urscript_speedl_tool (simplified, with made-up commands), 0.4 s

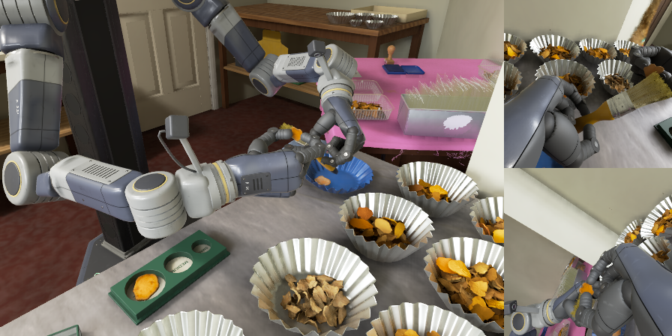R 69 233 495, 48 -12 87, 88 0 -48, 5, tips 18 33 106, 18 60 108, 7 45 64, -10 42 58, -22 41 52. L 111 315 543, -59 65 -48, -63 0 78, 4, tips 17 -33 106, 19 -58 108, 6 -45 62, -10 -43 56, -22 -42 51. Base. Camera 405, -1 51 86, 100 2 0

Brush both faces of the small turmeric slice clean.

right: speedl(in_tool([0.000, 0.000, 0.000, 0.00, 0.00, 0.00]), a=5)
right: rq_move(255)
right: set_thumb([0.000, 0.000, 0.000])
right: set_index([0.000, 0.000, 0.000])
right: set_middle([0.000, 0.000, 0.000])
right: set_ring([0.000, 0.000, 0.000])
right: set_little([0.000, 0.000, 0.000])
left: speedl(in_tool([-0.002, 0.000, 0.001, 0.00, 0.00, 0.00]), a=5)
left: rq_move(255)
left: set_thumb([0.000, 0.010, 0.005])
left: set_index([-0.002, -0.007, 0.005])
left: set_middle([0.000, 0.000, 0.000])
left: set_ring([0.000, 0.000, 0.000])
left: set_little([0.000, 0.000, 0.000])
set_base([0.000, 0.000, 0.000])
